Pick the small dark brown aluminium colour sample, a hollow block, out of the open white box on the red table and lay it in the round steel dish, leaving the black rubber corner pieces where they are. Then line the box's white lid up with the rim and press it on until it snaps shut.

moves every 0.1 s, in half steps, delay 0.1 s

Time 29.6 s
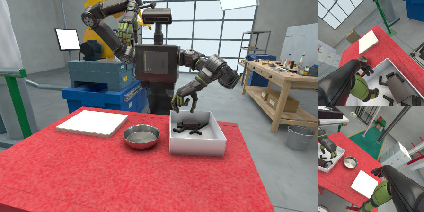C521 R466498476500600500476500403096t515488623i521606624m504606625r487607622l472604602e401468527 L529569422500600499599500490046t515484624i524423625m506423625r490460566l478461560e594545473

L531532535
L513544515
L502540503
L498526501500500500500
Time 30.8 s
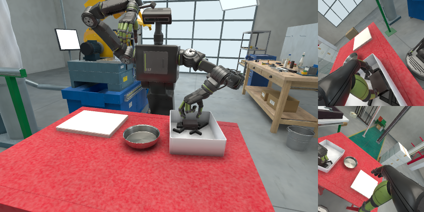C521 R466498476500600500476500403096t515488623i521606624m504606625r487607622l472604602e401468527 L537581430500600500600500493046t515484624i524423625m506423625r490460566l478461560e605548483

L498508501
L497508502
L498508504
L499508503
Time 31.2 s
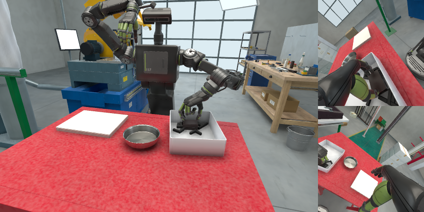C521 R466498476500600500476500403096t515488623i521606624m504606625r487607622l472604602e401468527 L537583430500600500600500493046t515484624i524423625m506423625r490460566l478461560e605549483

L499510503
L499510503
L498508501
L499498503
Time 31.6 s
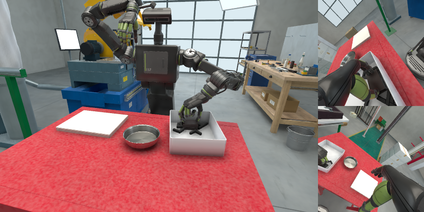C521 R466498476500600500476500403096t515488623i521606624m504606625r487607622l472604602e401468527 L537585430500600500600500493046t515484624i524423625m506423625r490460566l478461560e605550484

hold
hold
hold
hold
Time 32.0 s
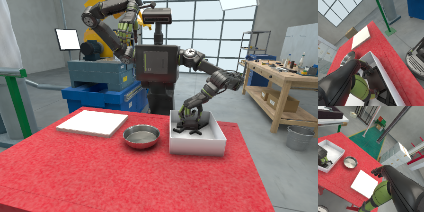C521 R466498476500600500476500403096t515488623i521606624m504606625r487607622l472604602e401468527 L537585430500600500600500493046t515484624i524423625m506423625r490460566l478461560e605550483

Li500499500
L498496501t500509500i500488500m500490500
L499492503t500521500i499478500m500479501
L499490503i499479499
Li500490500
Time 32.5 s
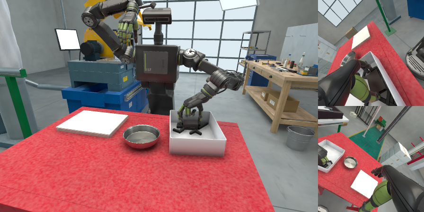C521 R466498476500600500476500403096t515488623i521606624m504606625r487607622l472604602e401468527 L537585430500600500600500493077t515498625i523406626m506407626r490460566l478461560e605550483

Li501499500m500497499
hold
Li500501500
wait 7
L499506503500498500500
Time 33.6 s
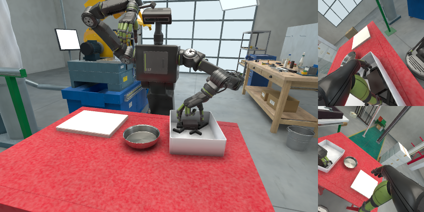C521 R466498476500600500476500403096t515488623i521606624m504606625r487607622l472604602e401468527 L537584430500600500600500493089t515505624i524401625m506402625r490460566l478461560e605550483

L498516504
L499518505498498501500
L498516504498498501500
L499510503500498500500
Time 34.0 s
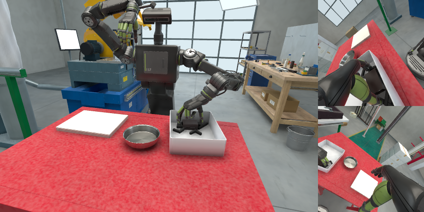C521 R466498476500600500476500403096t515488623i521606624m504606625r487607622l472604602e401468527 L537588431500600500600500495089t515505624i524401625m506402625r490460566l478461560e605551484

hold
hold
hold
Lt500488500i500512500m500512500
hold
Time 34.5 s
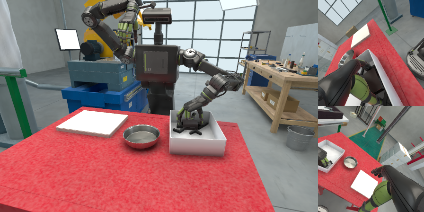C521 R466498476500600500476500403096t515488623i521606624m504606625r487607622l472604602e401468527 L537589431500600500600500495088t515505624i524402625m506402625r490460566l478461560e605551485

Lt500489500i500511500m500512500
Lt500491500m500505500
Lt500499500i500501500m501500500
Lt501493500i500503500m500503500r500500499l501499499
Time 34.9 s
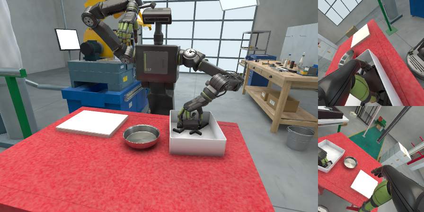C521 R466498476500600500476500403096t515488623i521606624m504606625r487607622l472604602e401468527 L537589431500600500600500495065t515493625i524414626m506414625r490460566l478461560e605551485

Lt501486499i499506500m500506499r500500497l501499497
Lt501482499i499508500m500509499
Li499509500r500500497l501500497
Lt500483499i500511500m500510499r500500497
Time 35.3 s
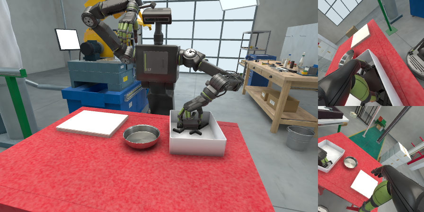C521 R466498476500600500476500403096t515488623i521606624m504606625r487607622l472604602e401468527 L537589431500600500600500495062t515491624i523414625m506414625r490460563l479460557e605551485

Ll501500498
Lm500509499r500500497l500500498
Li499510499l500500498
Lr500499497l500500498
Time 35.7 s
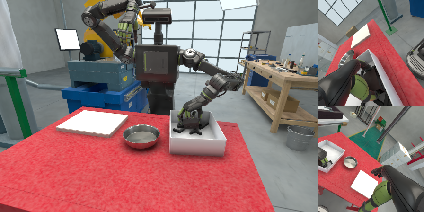C521 R466498476500600500476500403096t515488623i521606624m504606625r487607622l472604602e401468527 L537589431500600500600500495057t515488624i524416626m507416625r490460560l479460554e605551485

hold
L501498502r500499498l500499498
hold
hold
Lt501487499m499509499r500499499l500499499
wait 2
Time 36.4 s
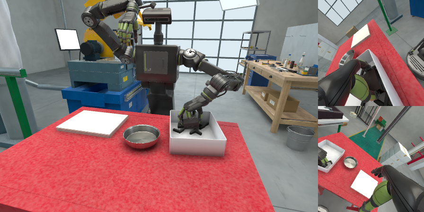C521 R466498476500600500476500403096t515488623i521606624m504606625r487607622l472604602e401468527 L537589430500600500600500495057t515488624i524416625m506416625r490459557l478459551e605551485

Lr500498499
L501498502
L504496502
L508492502
L508486502
L506480503
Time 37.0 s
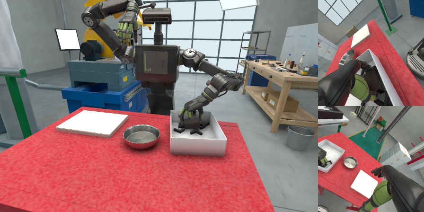C521 R466498476500600500476500403096t515488623i521606624m504606625r487607622l472604602e401468527 L538589430500600500600500495057t515488624i524416625m506416625r490457556l478459551e606551485

L506474503
L504466502
L501460502
L499464503
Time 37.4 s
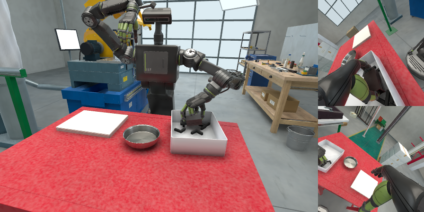C521 R466498476500600500476500403096t515488623i521606624m504606625r487607622l472604602e401468527 L540584430500600500600500495057t515488624i524416625m506416625r490457556l478459551e607549485

L499470503
L498482504
hold
hold
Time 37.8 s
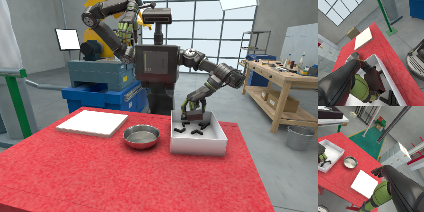C521 R466498476500600500476500403096t515488623i521606624m504606625r487607622l472604602e401468527 L540578430500600500600500495057t515488624i524416625m506416625r490457556l478459551e606547484

L499498503
L500498500
L498500488500506500500
L494502473500512500500
L492506454500520500500
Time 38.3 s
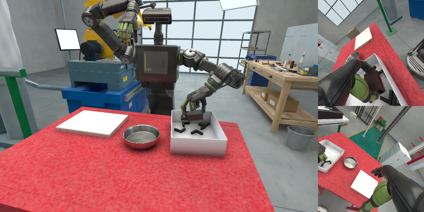C521 R466498476500600500476500403096t515488623i521606624m504606625r487607622l472604602e401468527 L540578429500600500600500494057t515488624i524416625m506416625r490457556l478459551e605547483

L490508439500526500500
L488508435500530500500
L488508435497530499500
L490506439497528499500
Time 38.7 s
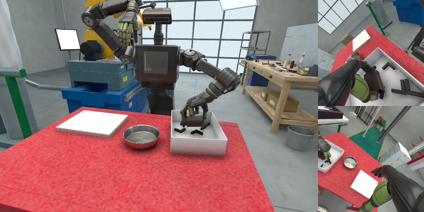C521 R466498475500600500476500403096t515488623i521606624m504606625r487607622l472604602e401468527 L538580417499600501597501476057t515488624i524416625m506416625r490457556l478459551e592548472

L491506443499526498500
L492508454499520498500
L494512465497516499500
L495514475497512499500
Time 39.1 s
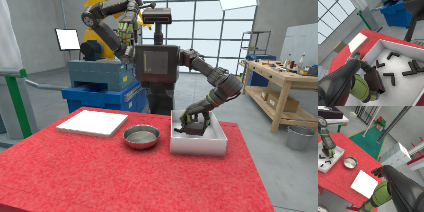C521 R466498476500600500476500403096t515488623i521606624m504606625r487607622l472604602e401468527 L536583404499600501591501458057t515488624i524416625m506416625r490457556l478459551e573540462

L498518488499508498500
L499520498
L499516503
L500510504
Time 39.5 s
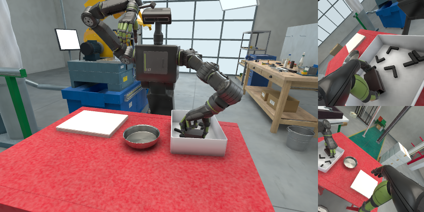C521 R466498476500600500476500403096t515488623i521606624m504606625r487607622l472604602e401468527 L536587400500600500588500452057t515488624i524416625m506416625r490457556l478459551e559534458

L499502505
hold
hold
Lt500486499i500509500
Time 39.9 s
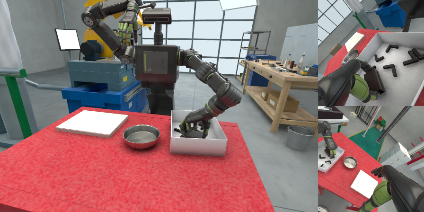C521 R466498476500600500476500403096t515488623i521606624m504606625r487607622l472604602e401468527 L536589400500600500588500452057t515488624i524416625m506416625r490457556l478459551e558534458

Lm500494500
Lt500491500m501492501
Li499509499
Lt502493500m501492500
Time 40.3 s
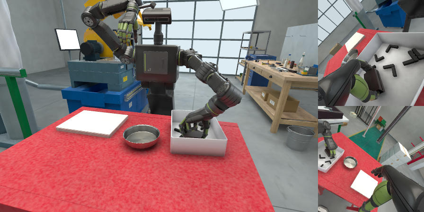C521 R466498476500600500476500403096t515488623i521606624m504606625r487607622l472604602e401468527 L536589400500600500588500452060t514487624i525416626m506410626r490457556l478459551e558534458

Lm500493499
Lm500493499
Lm499497500
hold
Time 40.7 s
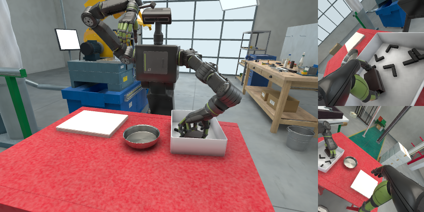C521 R466498476500600500476500403096t515488623i521606624m504606625r487607622l472604602e401468527 L536589400500600500588500452064t515488624i524416625m507402625r490457556l478459551e558534458

hold
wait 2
L505496504
L509496504
L506494506e505498501
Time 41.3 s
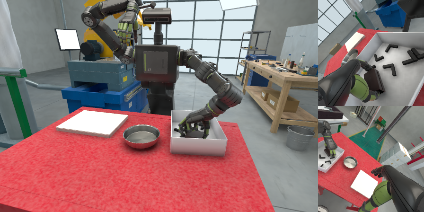C521 R466498476500600500476500403096t515488623i521606624m504606625r487607622l472604602e401468527 L536589399500600500588500452065t515488624i524416625m506402625r490457556l478459551e557533458

Le509506504
hold
hold
hold
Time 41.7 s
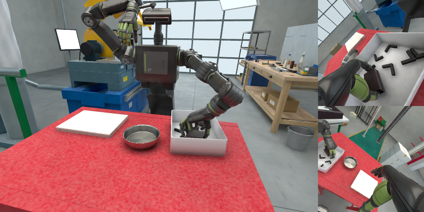C521 R466498476500600500476500403096t515488623i521606624m504606625r487607622l472604602e401468528 L537589399500600500588500452065t515488624i524416625m506402625r490457556l478459551e558534458

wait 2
L502498503500492500500
L505498504500484500500
L510496501498476501500
L512496500498468501500
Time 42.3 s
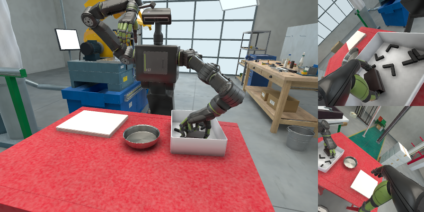C521 R466498476500600500476500403096t515488623i521606624m504606625r487607622l472604602e401468528 L537589399500600500590500457065t515489624i524416625m506402625r490457556l478459551e563536459

L512496498500464500500
L511496499500466500500
L508488498500470500500
L506480499500476500500
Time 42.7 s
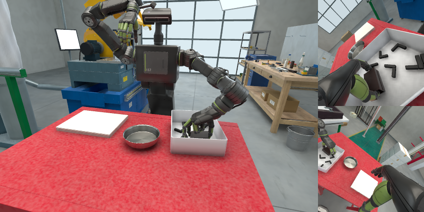C521 R466498476500600500476500403096t515488623i521606624m504606625r487607622l472604602e401468528 L540589398501600500598499481065t515489624i524416625m506402625r490457556l478459551e576542463

L504466500498488501500
L502456503
L499458503
L499468503
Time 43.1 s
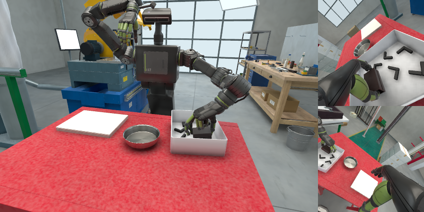C521 R466498476500600500476500403096t515488623i521606624m504606625r487607622l472604602e401468527 L541583398500600500600500492065t515489624i524416625m506402625r490457556l478459551e580542464

hold
hold
L499496503
hold
L498494504
